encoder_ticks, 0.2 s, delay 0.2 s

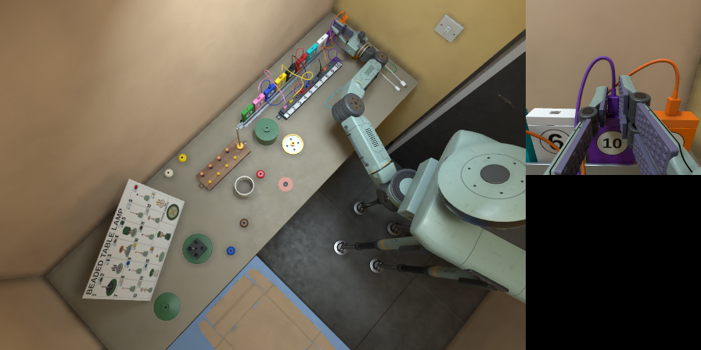R joints 27 98 116 77 -11 -85 66, 747 -587 130, 97 -25 2, -25 -97 2, 12. Torso joints 605. Base. Camera 563 445 1440, 10 -21 -97, -87 -49 1
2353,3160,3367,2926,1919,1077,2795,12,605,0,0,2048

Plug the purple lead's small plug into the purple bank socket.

2346,3168,3358,2939,1903,1078,2811,27,604,0,0,2048
